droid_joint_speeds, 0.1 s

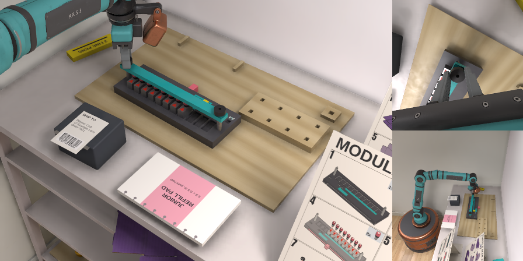R joints -4 14 87 0 79 60, 796 58 921, 0 0 -100, 82 57 0, 28. Camera -62 -721 1820, 59 39 -71, 55 -84 -1

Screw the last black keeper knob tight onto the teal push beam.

[0.00, 0.00, 0.00, 0.00, 0.00, 0.21, 0.77]
